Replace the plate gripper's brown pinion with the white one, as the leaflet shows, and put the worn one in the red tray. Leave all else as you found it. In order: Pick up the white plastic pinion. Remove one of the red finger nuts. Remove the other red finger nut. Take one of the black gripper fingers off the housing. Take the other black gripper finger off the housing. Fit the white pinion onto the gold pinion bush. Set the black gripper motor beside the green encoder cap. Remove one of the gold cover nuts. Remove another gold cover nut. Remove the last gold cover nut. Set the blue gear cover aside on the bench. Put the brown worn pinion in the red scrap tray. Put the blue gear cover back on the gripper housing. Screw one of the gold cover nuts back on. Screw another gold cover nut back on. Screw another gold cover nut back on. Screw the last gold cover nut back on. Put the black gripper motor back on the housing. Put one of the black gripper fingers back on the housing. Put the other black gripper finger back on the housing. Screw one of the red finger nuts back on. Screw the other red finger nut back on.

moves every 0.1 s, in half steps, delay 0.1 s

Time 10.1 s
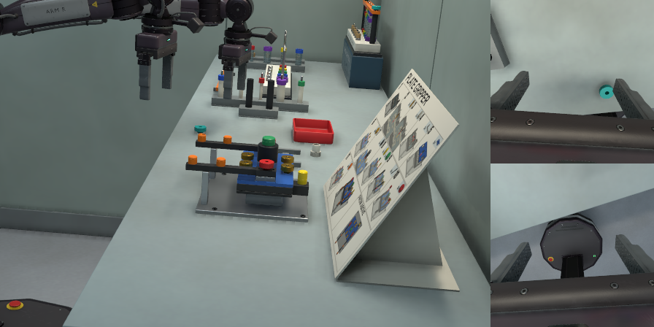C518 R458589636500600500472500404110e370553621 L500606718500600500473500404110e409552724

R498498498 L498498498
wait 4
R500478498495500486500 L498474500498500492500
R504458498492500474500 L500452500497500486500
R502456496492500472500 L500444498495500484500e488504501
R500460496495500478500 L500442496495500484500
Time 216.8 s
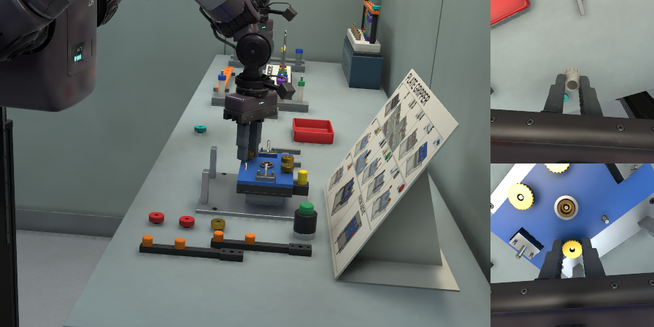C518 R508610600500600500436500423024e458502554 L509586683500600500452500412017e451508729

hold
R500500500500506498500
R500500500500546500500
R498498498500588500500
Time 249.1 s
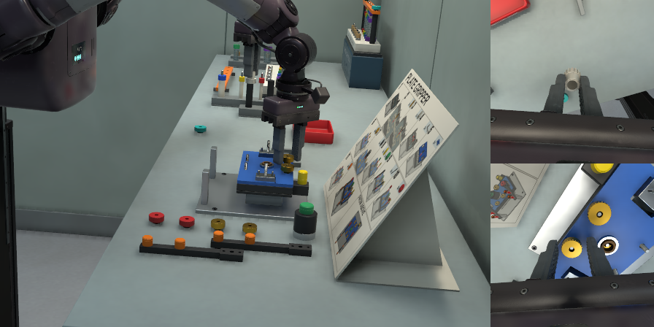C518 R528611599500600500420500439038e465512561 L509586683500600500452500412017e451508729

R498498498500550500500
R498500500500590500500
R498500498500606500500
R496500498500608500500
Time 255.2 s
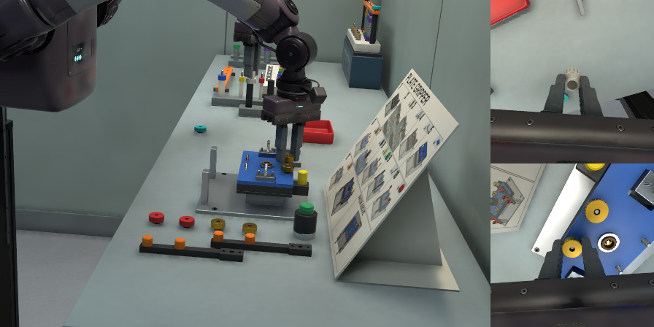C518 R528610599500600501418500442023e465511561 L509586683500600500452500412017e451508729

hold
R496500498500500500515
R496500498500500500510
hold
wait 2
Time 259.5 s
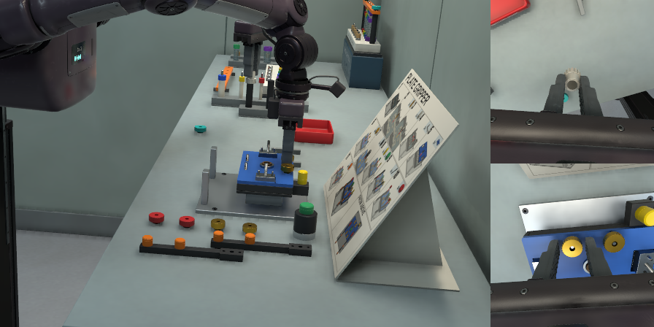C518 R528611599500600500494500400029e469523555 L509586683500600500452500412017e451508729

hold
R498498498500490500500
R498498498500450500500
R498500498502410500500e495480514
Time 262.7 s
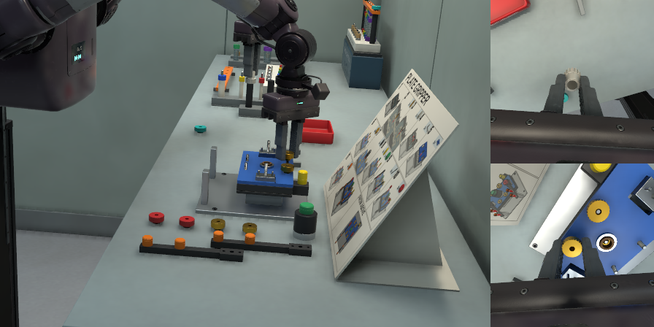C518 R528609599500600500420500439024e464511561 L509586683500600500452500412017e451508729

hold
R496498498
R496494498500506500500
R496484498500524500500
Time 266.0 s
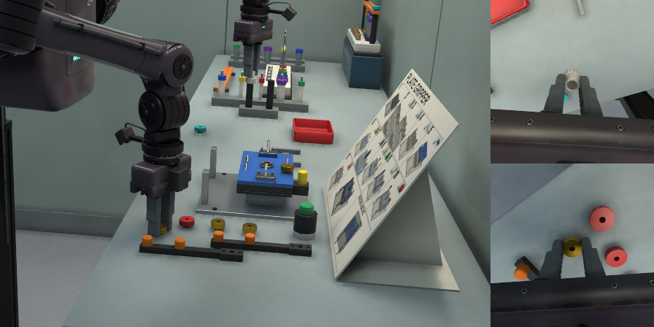C518 R472628542500600500550500586024e422532495 L509586682500600500452500412017e452508729

hold
R498498500
R498492500500506498500
R498470502500524498500
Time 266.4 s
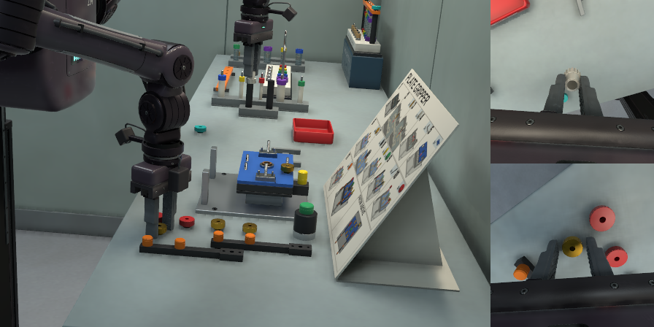C518 R472628542500600500551500586036e422532495 L509586682500600500452500412017e452508729

R502446504500544500500
R511428511500564502500
R527422520500576500500e525460520
R543430535500578500500e545440536
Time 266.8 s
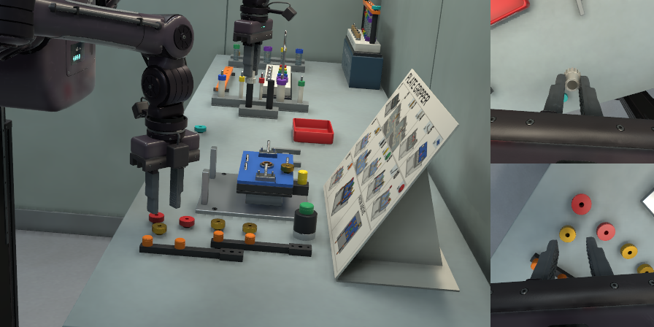C518 R474615544500600501580499560036e420530495 L509586682500600500452500412017e452508729

R559442547500578502500e565436549
R568456553500580502500e572440560
R572468558500580500500e572456562
R574478560500580500500e575476564
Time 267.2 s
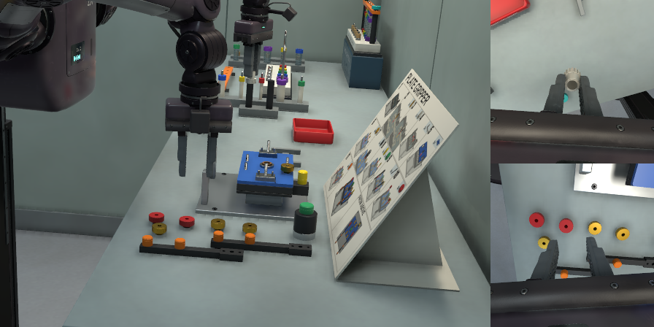C518 R487604554500600500600500504036e432517505 L509586683500600500452500412017e452508729

R574484560500580500500e571478570
R576490558500580498500e567484573
R576494558500578498500e567502571
R576496560500578500500e564506577
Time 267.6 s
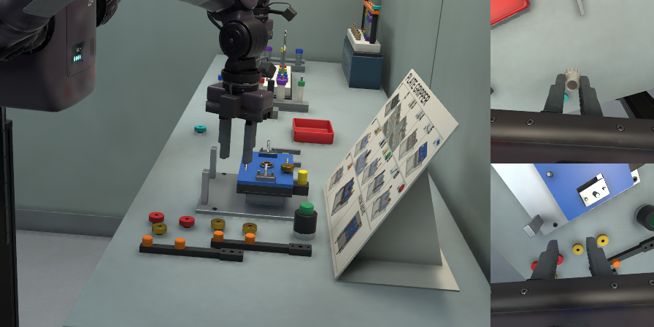C518 R505601568500600500584500446036e447511520 L509586683500600500452500412017e452508729

R576500558500580500500e558504585
R574504558500580498500e554516584
R568514553500580498500e550530578
R549530538500580498500e538532561
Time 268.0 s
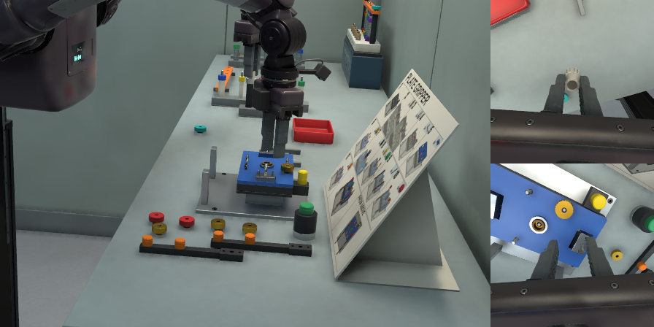C518 R522601581499600500538500407036e460513538 L509586683500600500452500412017e451508729

R527542520500574498500e526534534
R510542505500554498500
R500532498502534498500
R496516498502516498500
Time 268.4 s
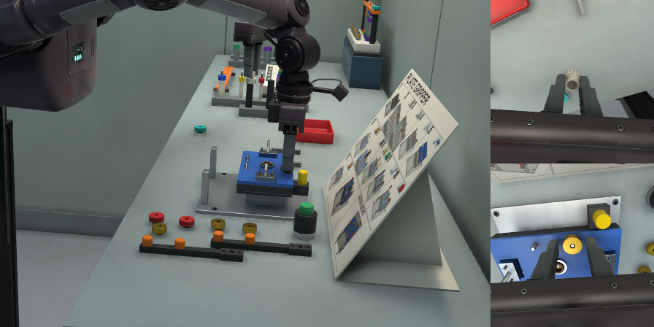C518 R527610586500600500491500400036e466520546 L509586683500600500452500412017e451508729

hold
R496498500500500500500
hold
R498498498500500500464
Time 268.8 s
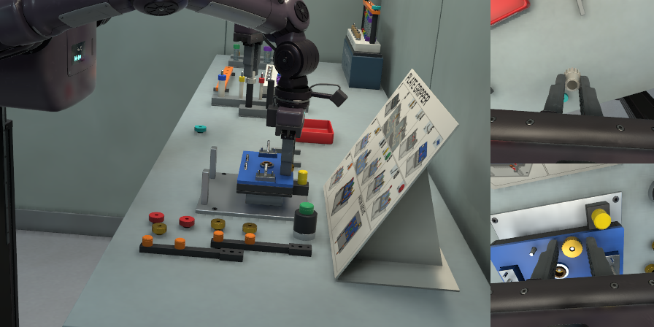C518 R527611586500600500486500401036e467522545 L509586683500600500452500412017e451508729

hold
hold
hold
hold
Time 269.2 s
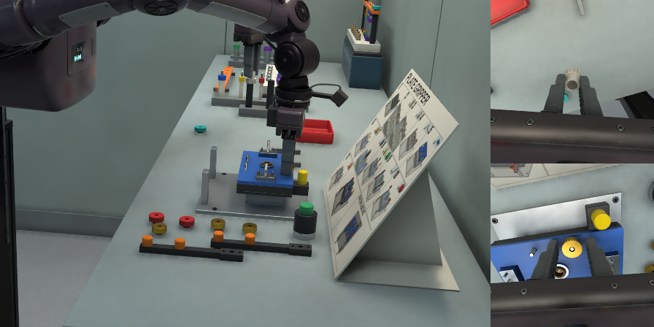C518 R527611586500600500486500401033e467522545 L509586683500600500452500412017e451508729

hold
R496500498500490500500
R496500498500448500500
R496500498500408500500e497480518
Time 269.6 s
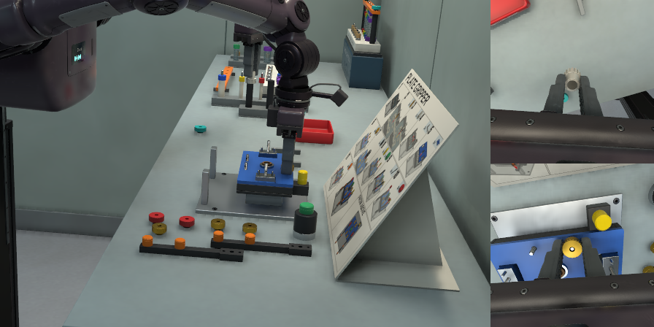C518 R527611586500600500494500400024e467522545 L509586683500600500452500412017e451508729

R498500500500394500500
R498498500500392500500
R498498500500390498500e501490514
R498498500500392498500e501498508
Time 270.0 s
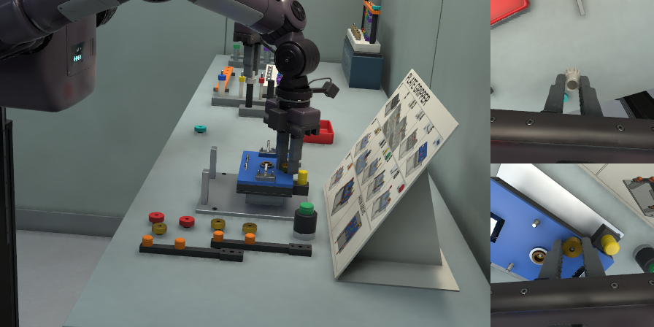C518 R527611586500600500568500427024e465517548 L509586683500600500452500412017e451508729

R498498500500392498500e502500506
R496498500500390498500e502500504
R496498500500390498500e504504504
R496498500500392500500e504506502
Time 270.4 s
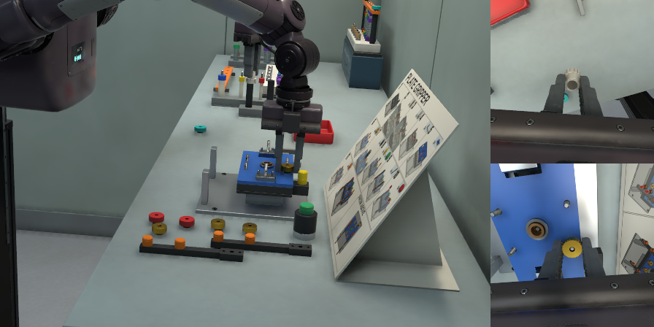C518 R528611586500600500600500502024e465516549 L509586683500600500452500412017e451508729

R496498500500392500500e504504504
R496498500502390500500e502502504
R496498500502390500500e502504504
R496498500500392500500e502506502
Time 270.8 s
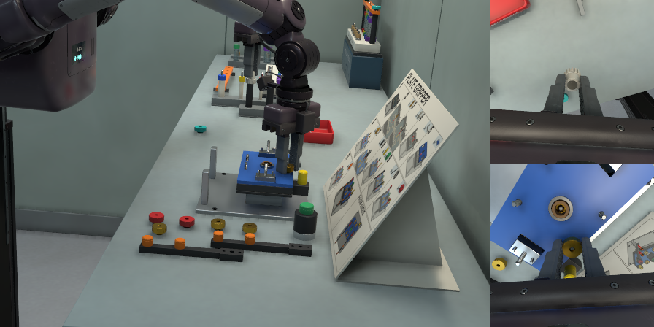C518 R528611586500600500566500575024e465516549 L509586683500600500452500412017e451508729

R496498500500392500500e504506504
R496498500500392500500e502502504
R496498500500390500500e502502504
R496498500500390500500e504506504
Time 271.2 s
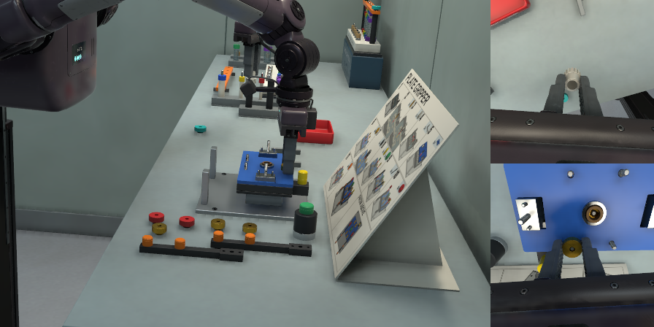C518 R528611586500600500489500599024e465516549 L509586683500600500452500412017e451508729

R496498500500392500500e502504504
R496498500500392500500e502502506
R496498500500390500500e504504504
R496498498500390500500e504504504
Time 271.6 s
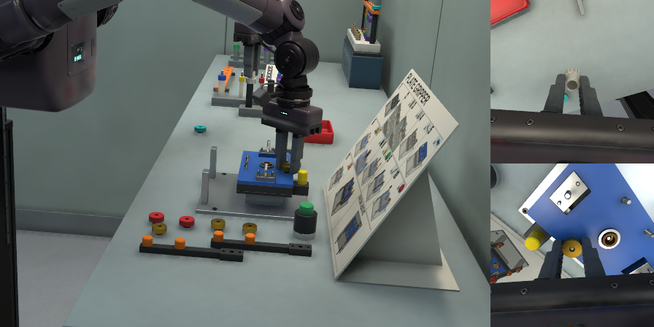C518 R528611586500600500419500558024e465515549 L509586683500600500452500412017e451508729

R496498498500392500500e502502506
R496498498500392500500e501500508
R496498498500392500500
R496498498500402500500
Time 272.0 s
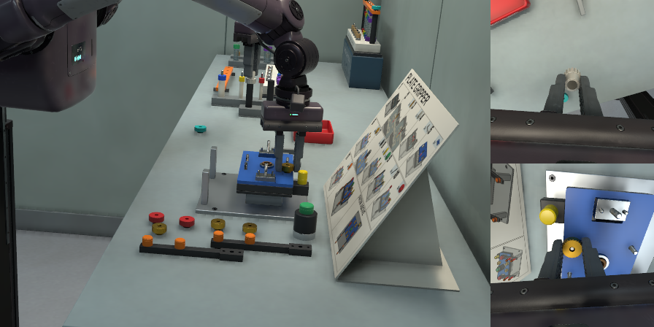C518 R528611586500600500402500479024e465515549 L509586683500600500452500412017e451508729

R496498498500442500500
R496498498500480500500
hold
hold
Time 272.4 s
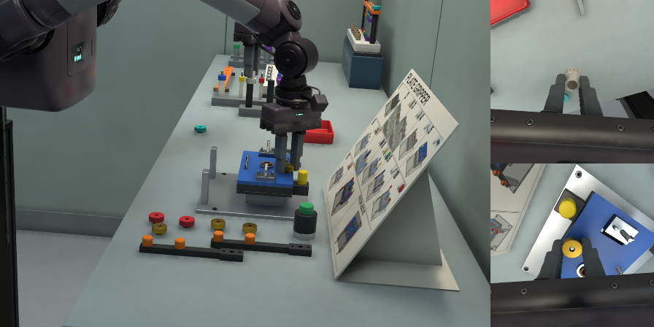C518 R527611586500600500416500445024e464512551 L509586683500600500452500412017e451508729

R496498498500502500515
R496498498500502500509
hold
hold
hold
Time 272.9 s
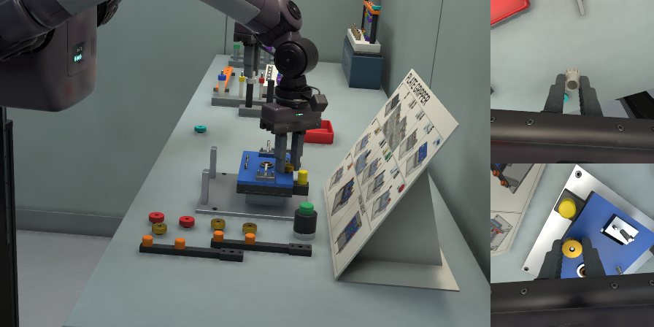C518 R527611586500600500416500446031e464512551 L509586683500600500452500412017e451508729

hold
R498500500500510500500
R498500500500550500500
R498498498500590500500
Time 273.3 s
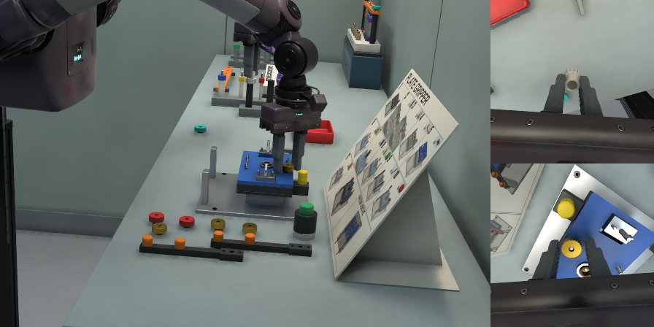C518 R527611586500600500414500448033e464512551 L509586683500600500452500412017e451508729

R498498498500606500500
R498500498500608500500
R496500498500608500500
R496498498500608500500
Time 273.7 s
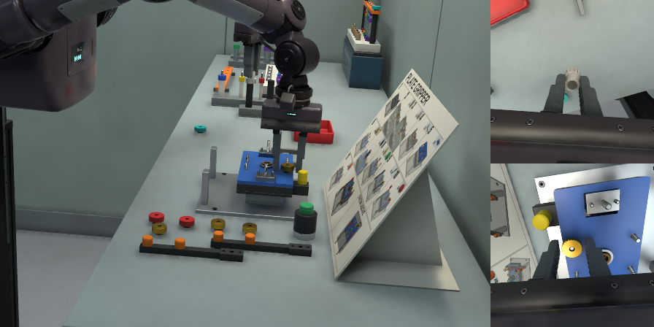C518 R528611586500600500402500521033e466518548 L509586683500600500452500412017e451508729

R496498500500610500500
R498500500500610500500e506514502
R498500498500608500500e502500506
R496498498500608500500
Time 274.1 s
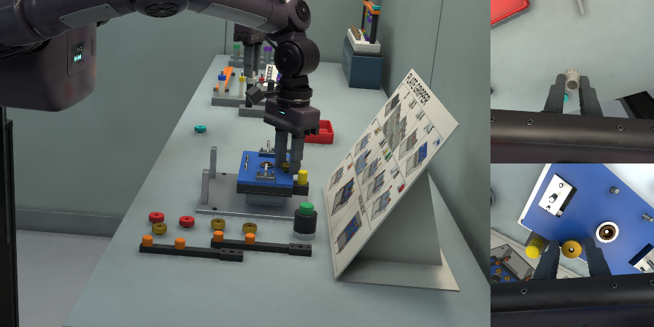C518 R527611586500600500450500587033e467522546 L509586683500600500452500412017e451508729

R496498498500608500500e502504504
R498500498500608500500e501496510
R498498500500608500500e502500506
R496498500500610500500e502502504
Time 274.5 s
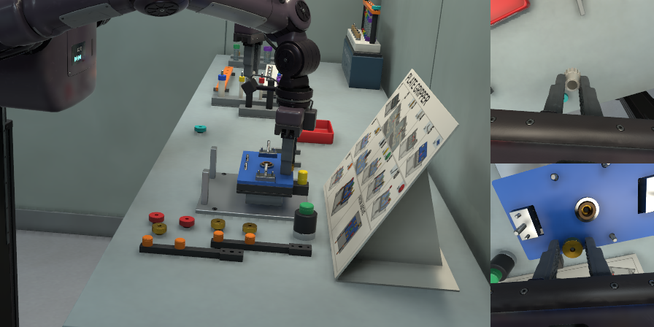C518 R528611586500600500530500595033e467522546 L509586683500600500452500412017e451508729

R496498498500610500500e504506504
R496498498500608500500e504504506
R496500498500608500500e502500506
R496498500500608500500e503502508
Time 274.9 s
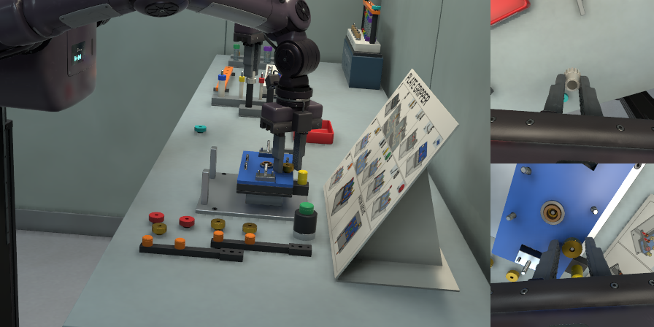C518 R527611586500600500591500542033e467522545 L509586683500600500452500412017e451508729

R498498500500610500500e504506506
R498500498500610500500e504504506
R496500498500608500500e503500508
R496498500500608500500e504504506
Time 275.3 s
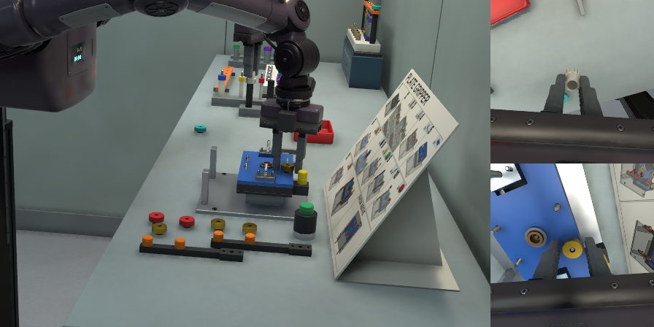C518 R528611586500600500592500460033e467522545 L509586683500600500452500412017e451508729

R496498500500608500500e504504506
R498498498500598500500e504504506
R498498498500558500500
R496500498500520500500
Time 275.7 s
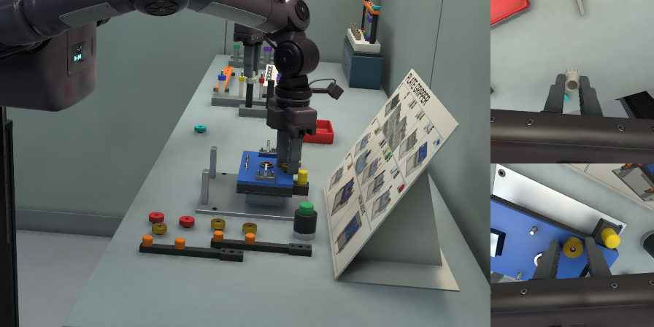C518 R528611586500600500536500407033e467522546 L509586683500600500452500412017e451508729

hold
hold
R498498498500498500467
hold
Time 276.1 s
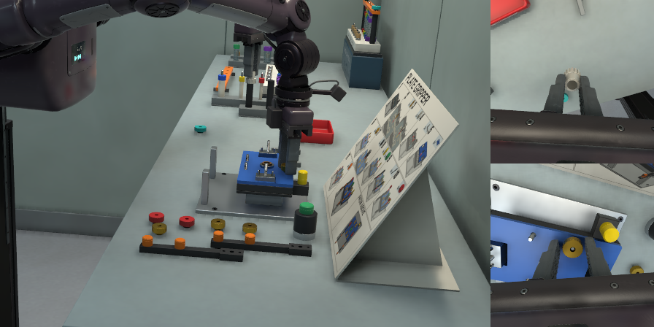C518 R527611586500600500527500404033e467523545 L509586683500600500452500412017e451508729

hold
hold
hold
hold
R496498500502490500500
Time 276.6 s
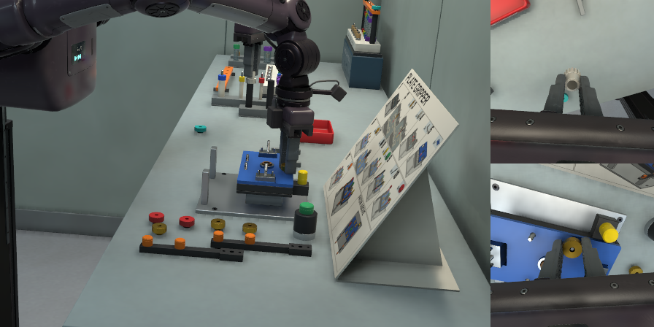C518 R528611586500600499528500404024e467523546 L509586683500600500452500412017e451508729

R496498500502450500500
R496500500502410500500
R496500500502394500500e495476516
R496500500500392500500
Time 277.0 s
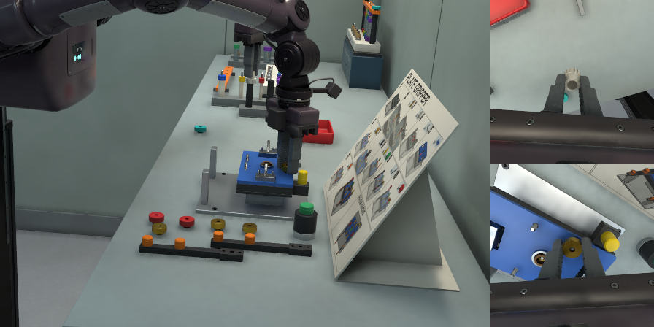C518 R528611586500600500560500420024e467521546 L509586683500600500452500412017e451508729

R496500500500390500500
R496498498500390500500e497492510
R496498498500392500500e502502504
R496498498500392500500e504506502
